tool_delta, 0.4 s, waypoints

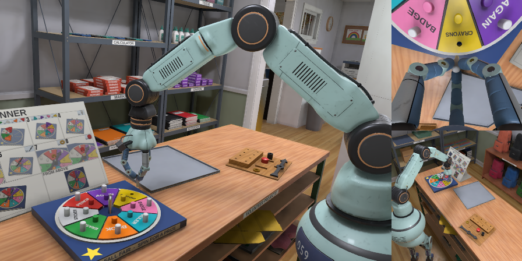R -133 409 895, 0 100 1, -56 -1 83, 9, tips 0 -13 146, 10 5 146, -11 6 146. Base. Camera 502, 3 27 96, 100 -10 0

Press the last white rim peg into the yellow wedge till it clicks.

R521495510500501500491t500509495i489493493m511493493
